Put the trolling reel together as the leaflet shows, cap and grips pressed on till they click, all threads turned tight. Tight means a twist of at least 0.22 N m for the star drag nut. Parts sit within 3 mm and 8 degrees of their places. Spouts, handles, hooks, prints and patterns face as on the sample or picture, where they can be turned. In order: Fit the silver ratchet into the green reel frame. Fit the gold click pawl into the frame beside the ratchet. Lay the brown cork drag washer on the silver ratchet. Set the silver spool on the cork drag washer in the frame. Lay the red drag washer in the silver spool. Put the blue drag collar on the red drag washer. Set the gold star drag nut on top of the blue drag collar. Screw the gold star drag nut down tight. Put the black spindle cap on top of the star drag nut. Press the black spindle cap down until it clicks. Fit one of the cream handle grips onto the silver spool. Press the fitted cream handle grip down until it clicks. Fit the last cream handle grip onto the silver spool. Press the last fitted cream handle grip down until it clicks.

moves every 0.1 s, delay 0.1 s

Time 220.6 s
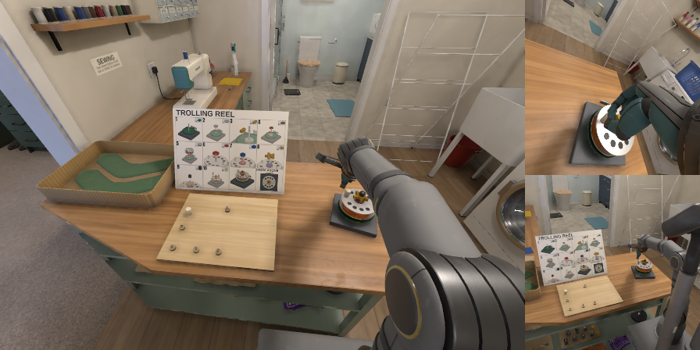C540 R560609369492599509569499572000t514535588i516544590m506536556e540550267

R441509496503489505500i498514502m500501505
R440510495503489505500m500501504
R440511495503489505500
R440510495503489505500
R440511496503489506500
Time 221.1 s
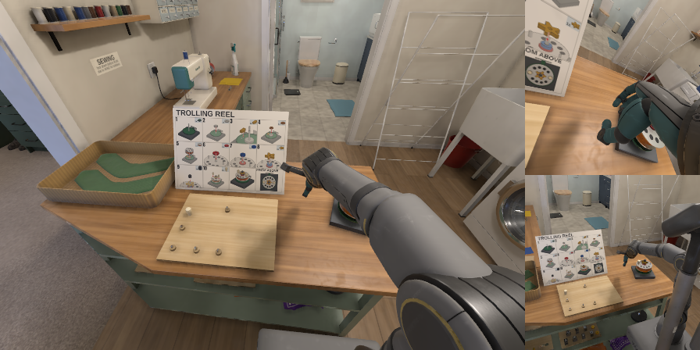C540 R535612367485598512557499582017t514519591i514560592m506537562e541550263

R440511496503488506500
R440511496503488506500
R440510496502489506500
R440511496502489506500
R440510496502489506500
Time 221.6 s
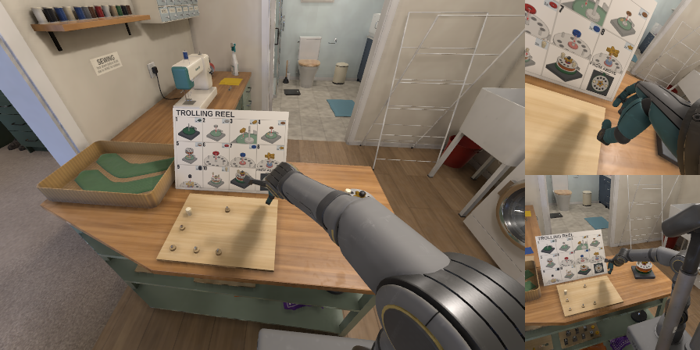C540 R506617365474596512542499591018t514518591i514560592m506537562e537550265

R440510496502489506500
R441510496502489506500e477505509
R441511496502489506500
R440510496502489506500
R441510496501489506500
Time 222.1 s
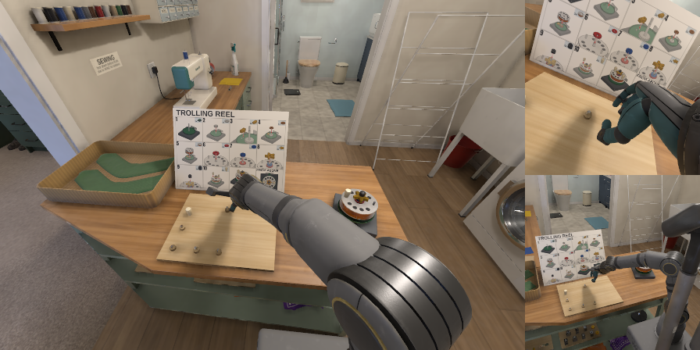C540 R477622363464593510525500597018t514518591i514560592m506537562e528552269

R441510496501489506500
R441510496501489507500
R443510497500489507500
R450509497500490506500
R459507498500492505500
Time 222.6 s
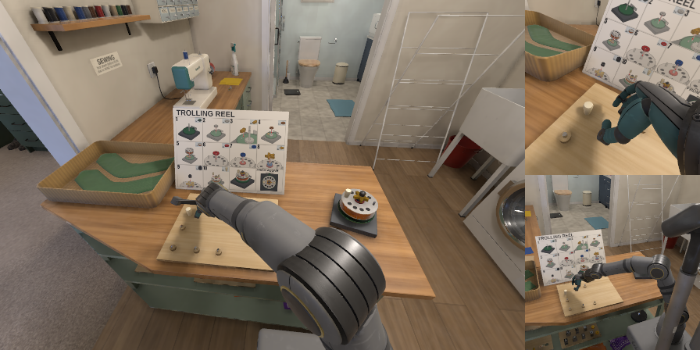C540 R446627361453588503506500600018t514518591i514560592m506537562e516557276

R475503499500495503500
R490501500
hold
R501499500
hold
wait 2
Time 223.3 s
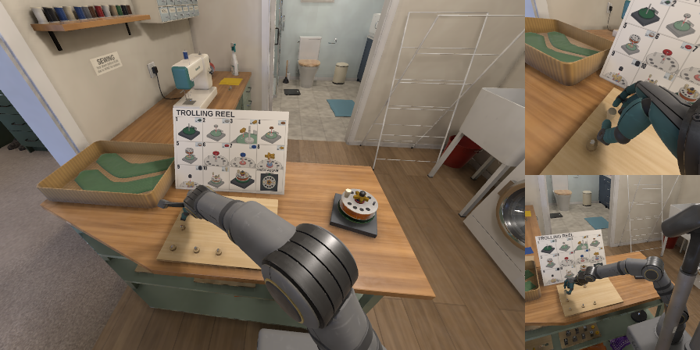C540 R437629360450587500500500600018t514518591i514560592m506537562e512561280

hold
R502499501
hold
hold
R501499500
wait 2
R501503505
R501506509
R501510511501500500500
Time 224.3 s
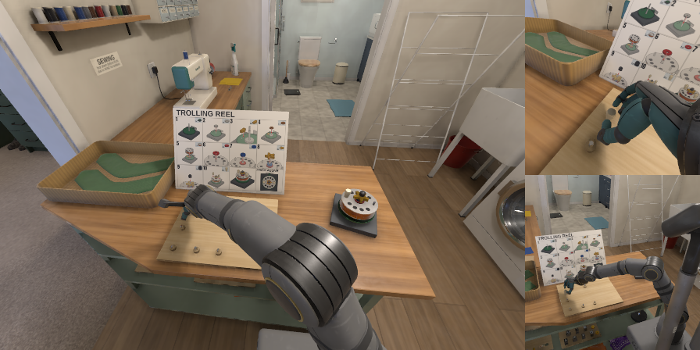C540 R437629361450587500500500600018t514518591i514560592m506537562e512561280

R501512509
R501512506
R501511503
R501507501
hold
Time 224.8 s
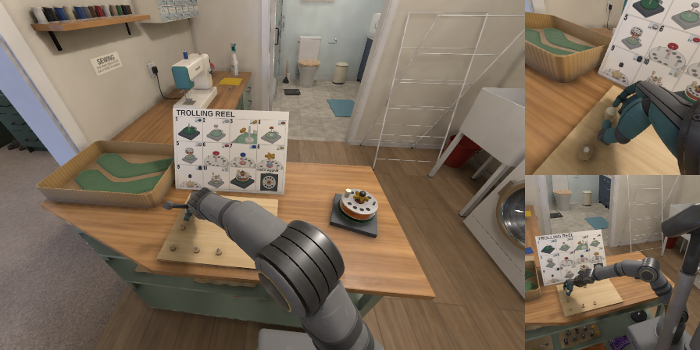C540 R437635364450587500500499600018t514518591i514560592m506537562e510563283

hold
Rt500503500i500497500
Rt501505500i501495500
hold
Ri501495500
Rt500502500i500495500
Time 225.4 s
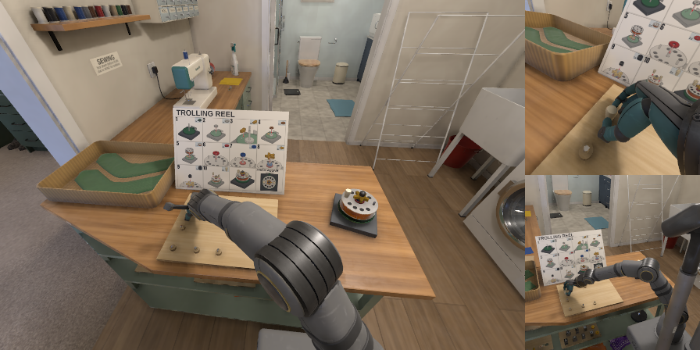C540 R437635364450587500500499600013t514521591i514557592m506537562e510564283

Ri500495500
Rt500502500i500495500
Rt500501499i500498499
Rt500506497i501495497m500500498
Rt501510495i502491494m500500497
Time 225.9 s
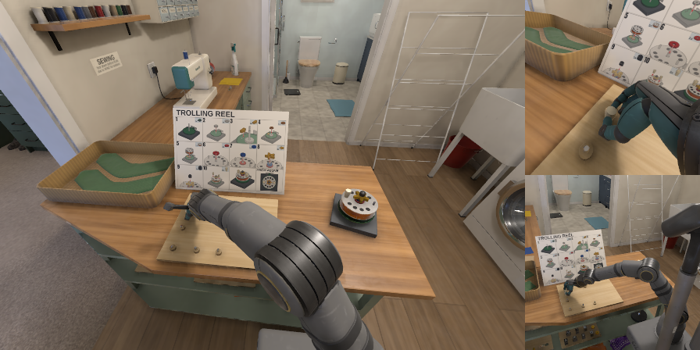C540 R437635364450587500500499600008t514523591i515551592m506537562e510564283

Rt501510495
Rt501511496i502489495m500500497
hold
Rm500500497
hold
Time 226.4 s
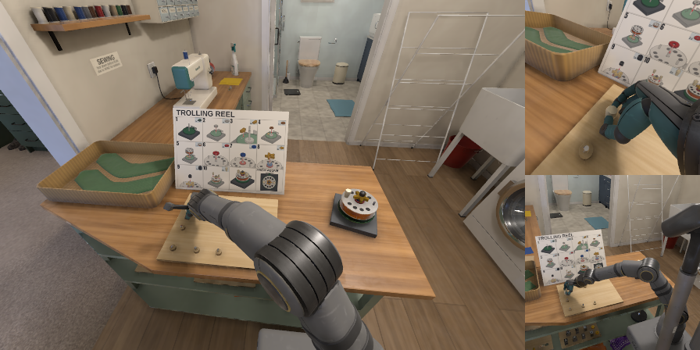C540 R437635364450587500500499600006t514525590i515551591m506537558e510564283

hold
R501492501m500500498
R501484501
R502472500
R506465500500501500500t502511495m500501498
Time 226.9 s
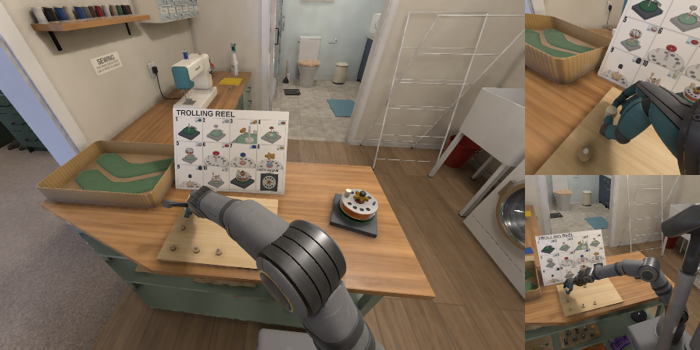C540 R437632364450587500500499600006t514525590i515551591m506537554e511563283

R522465499500504500500
R539470499500508500500
R554479499500510500500
R560486498499511500500
R563490498499512500500
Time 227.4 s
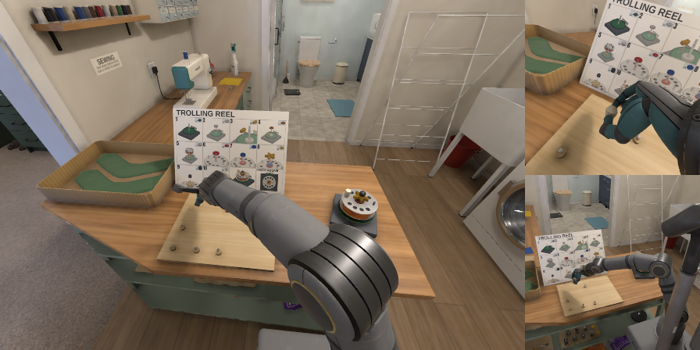C540 R452618364450586506510499600006t515526590i515551591m506538553e519556276

R564491498499512500500
R564492499500512499500
R565492499500513499500
R564492499500513499500
R564492498500512500500
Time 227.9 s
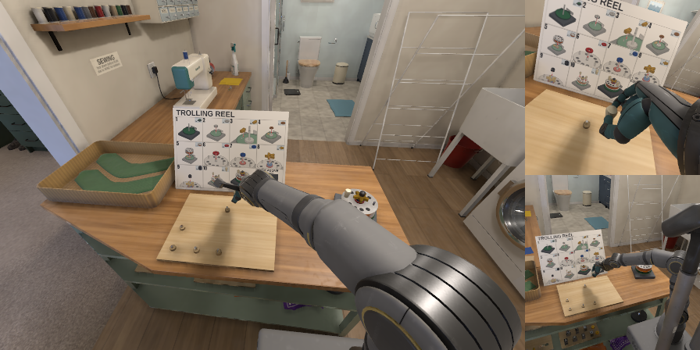C540 R482614363452586515529499596006t515526590i515551591m506538553e533550266

R564492498499512500500
R564492498499512500500
R563492499499513500500
R563492499500512499500
R563492499500512499500
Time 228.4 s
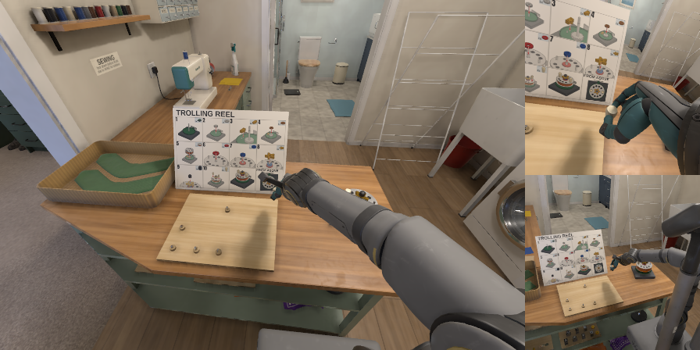C540 R511611363456586524548500588006t515526590i515551591m506538553e545549257

R563492499500512500500
R563492499500513500500e514503487
R563492499499513500500
R563492499499512499500
R564492499500512500500t501510496i502489494
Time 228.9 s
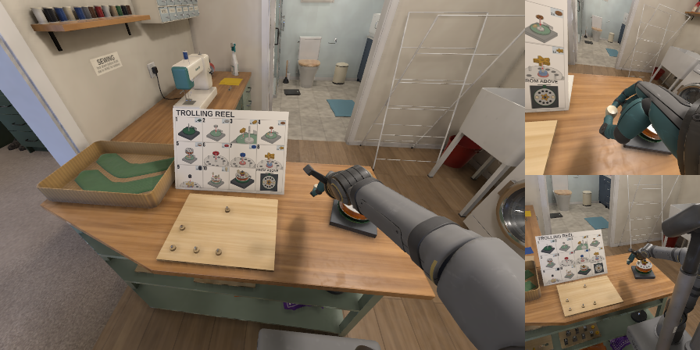C540 R541607362461586532564500577006t515526590i515551591m506538553e552551250

R564492499500512500500
R563493499500513500500
R563495499500513499500e502500504
R562499499500512499500e502499507
R554508499500510500500e500499511
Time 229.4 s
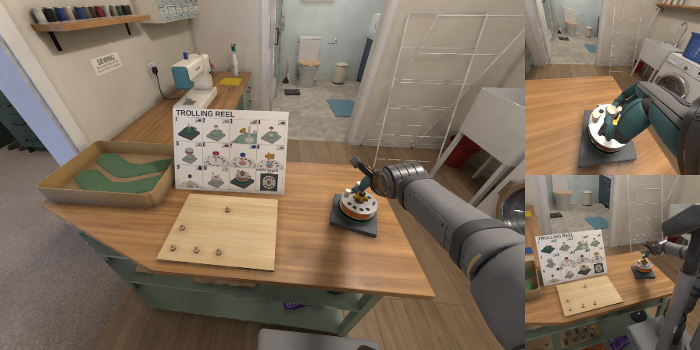C540 R571604361468586539578500563006t515526590i515551591m506538553e554551248

R542517500500508500500e496498515
R525524500500505499500e494498514
R511524501500503499500e494498512
R503517500
R500508501
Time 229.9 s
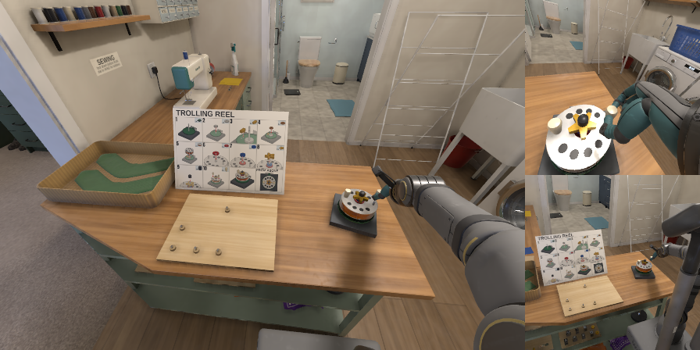C540 R585612361472587541583500555006t515526590i515551591m506538553e553550254

hold
hold
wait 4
R499501501
hold
hold
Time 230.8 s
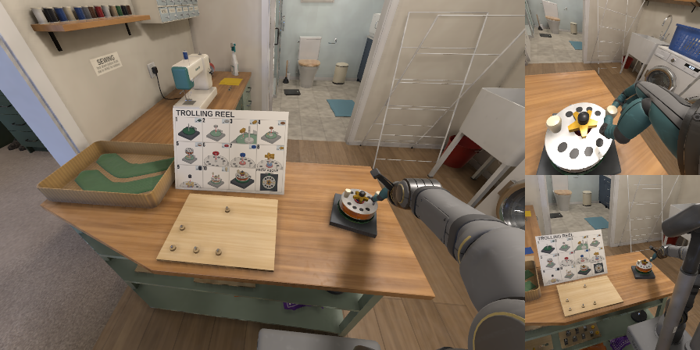C540 R585614361473587542584500555006t515526590i515551591m506538553e553550255

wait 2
R501501500
R502503499
R501504499
R501504500
R501504500
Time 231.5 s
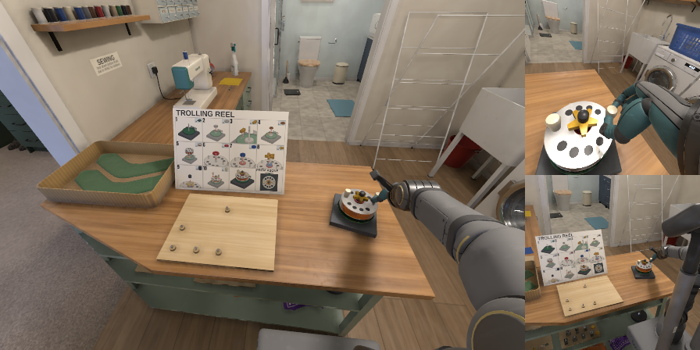C540 R585615361473587542584500555006t515526590i515551591m506538553e552550255

R501504500
R500504500
R500504501
R500505501
R500506500t501510497i503488493
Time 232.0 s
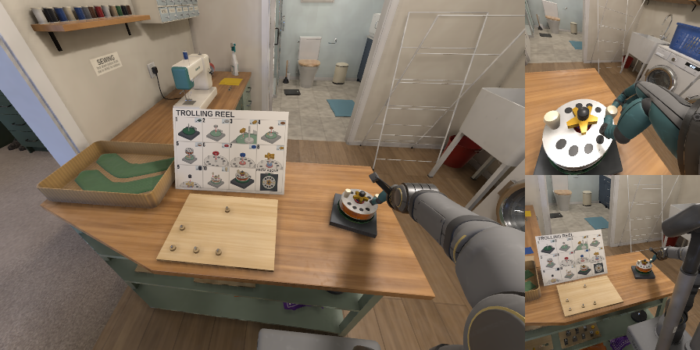C540 R585617361473587542584500555006t515526590i515551591m506538553e552550256

R500506500
R500505500
R501500501
hold
hold
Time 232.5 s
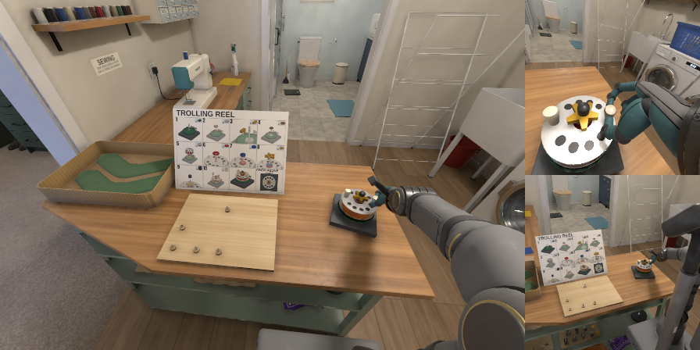C540 R586619358473587542584500555005t513525590i524548591m506538553e552550255

Rt504510496
hold
hold
R501499502t504508497i494492494
R501498502t501503499i495496498
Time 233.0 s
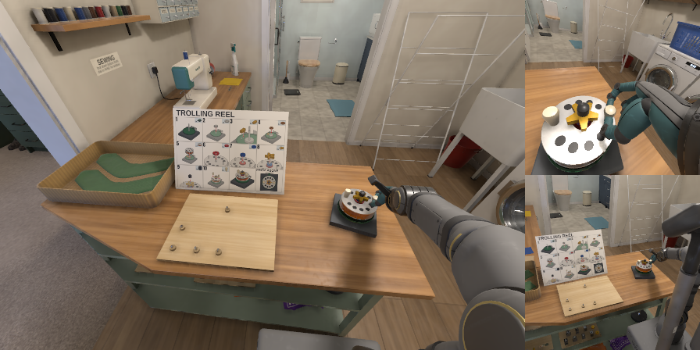C540 R586618358473587542584500555005t514525590i524548591m506538553e552550255

Rt499500500i501500500
Rt498499500
Rt499498499i504500499
Rt500497499i502501499
Rt500496500i500505500m500499502
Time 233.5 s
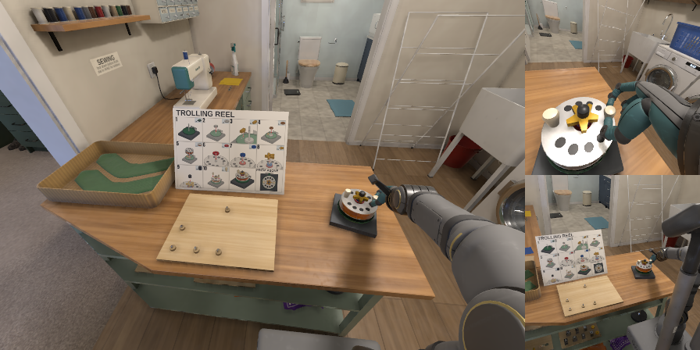C540 R585618361473587542584500555008t513523591i524550592m506538553e552550257

Rt501496500i495508500m500499505
R500500500t501499500i494506500
Rt501501500i494503500m500500505
R500498500i495500500m499500505
R499492501
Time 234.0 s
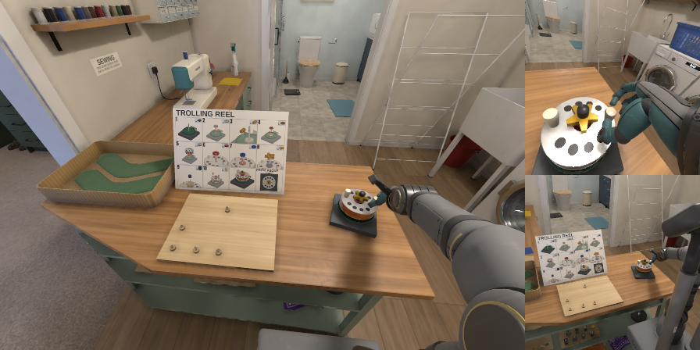C540 R585618361473587542584500555015t514520590i520558591m506537557e552550257

R499488501t500504500i497496500m500500503
R500490500t501505500i499495500
R501494500
R501498501t500503500i500495500
R500500501i500495500
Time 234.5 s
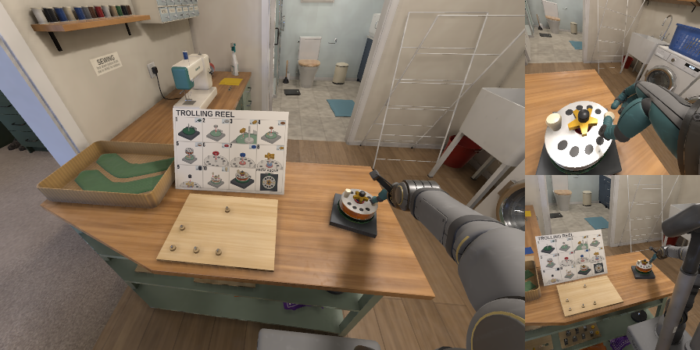C540 R585614361473587542584500555008t515525591i515553591m506537562e552550255

Rt500502500
R500501500t500502500i501495500
Rt500503500i501495500
Rt500503500i501495500
Rt500504500i500496500
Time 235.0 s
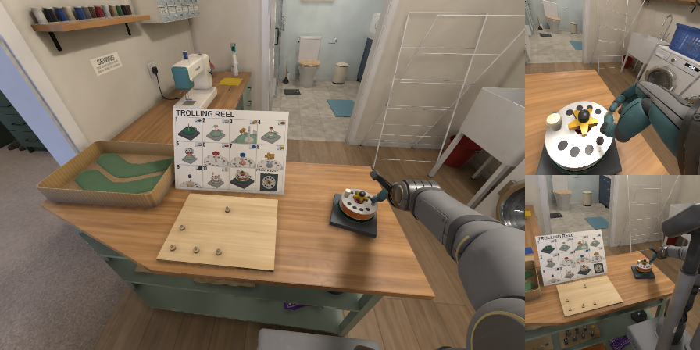C540 R585615361473587542584500555001t515528591i516546592m506537562e552550255

Rt500504500
R501503501t500504500
R501505501t500504500
R500506501t500505500
R500508501t499502500
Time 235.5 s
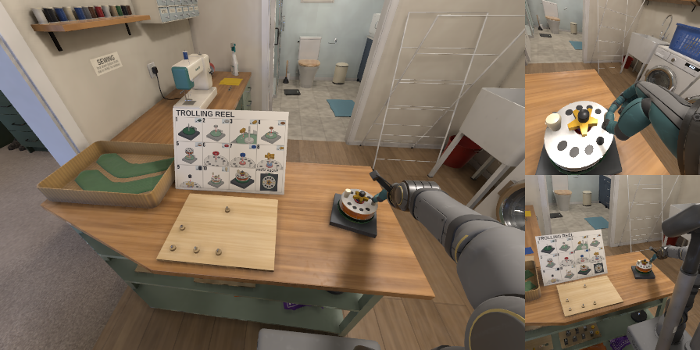C540 R585615361473587542584500555000t515533590i516543592m506537562e552550256

R500510500t500507495i502491494m500500499
R500512500t502517488i504482486m500500497
R500513501t504525479i506476477
R499514500t504525480i506477478m500500497
Rt503525481i505478480m500500497
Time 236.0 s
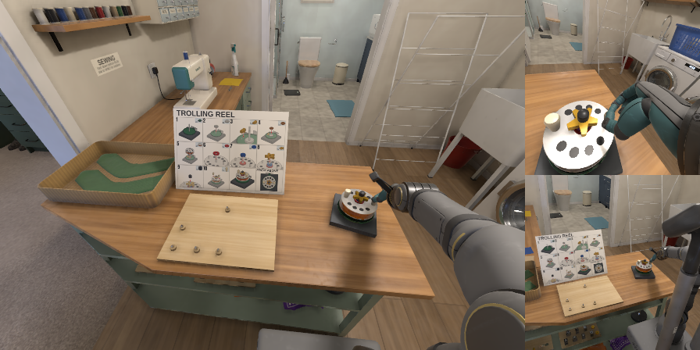C540 R586616359473586543584499555000t516534589i516542590m506537561e553550255

hold
Rm500500497
R500513501
Rm500500498
Rm500500498
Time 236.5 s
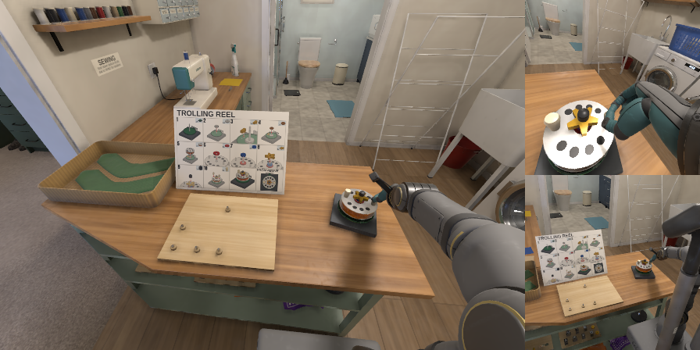C540 R587617362473586543584499555000t517534589i517541590m506537556e554552257

Rm500500498
R500508501m500500498
R500496501m500501498
R499483499500500500500t503524484i505479483m500501499
R498473495t501510503i500493504m500500503
R496469487t499479516i496528516m500499507
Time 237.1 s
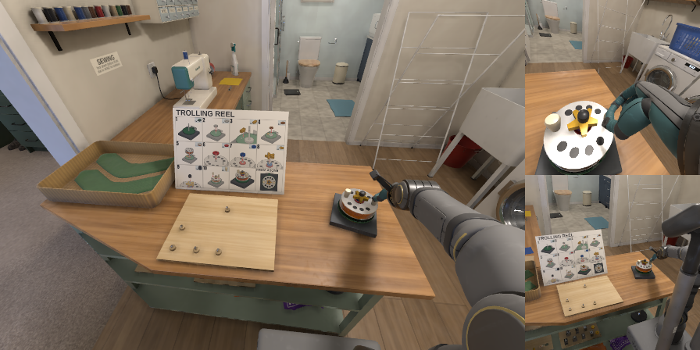C540 R585615361473587542584500555000t516534590i516541591m506538553e552550255

R492470479t494458511i496547511m499499508
R490471473t497457506i498542505
R489471469i501525497m500500504
R488472468t500488498m500500502
R488473468e507515463
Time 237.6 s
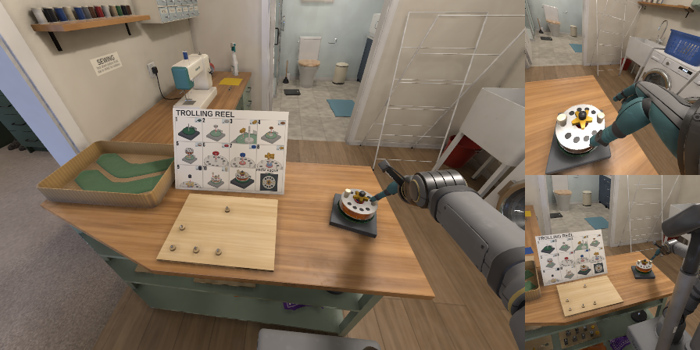C540 R582601353473586543584499555051t512497605i512584605m505537561e555553239

R489476471
R491480477
R493486484
R496493492
hold
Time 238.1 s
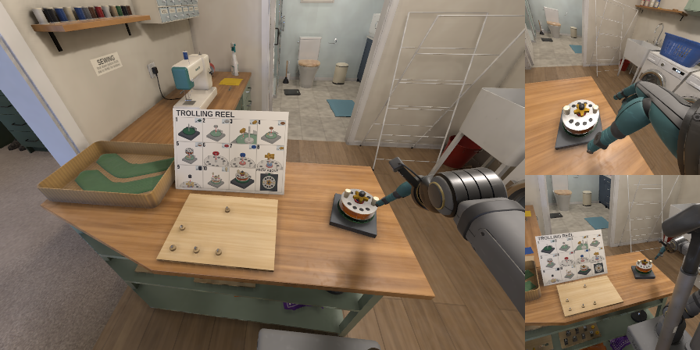C540 R577589336473586543584499555060t512490603i513588604m505537562e557559223

hold
hold
R501500501
hold
hold
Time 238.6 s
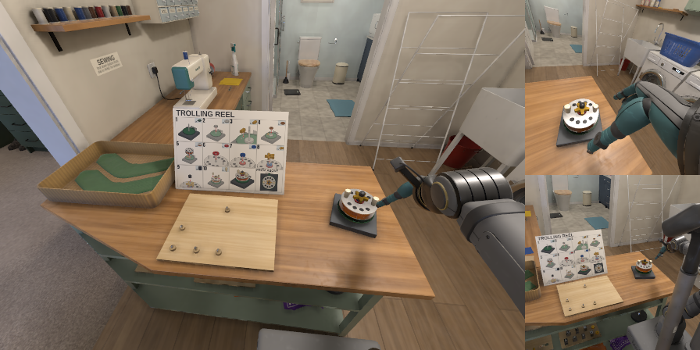C540 R577589336473586543584499555060t512490603i513588604m505537562e557559222

R500500501
hold
hold
hold
hold
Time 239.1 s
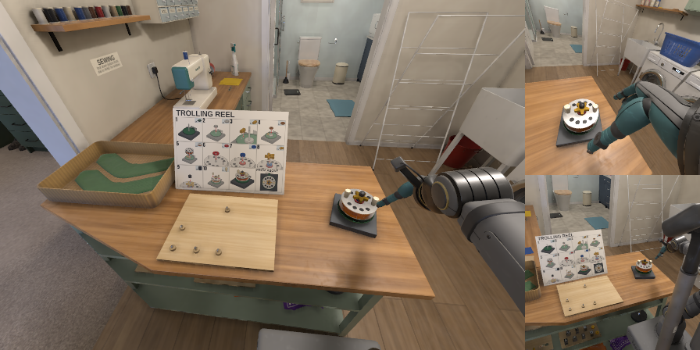C540 R577588336473586543584499555060t512490603i513588604m505537562e557559222

done
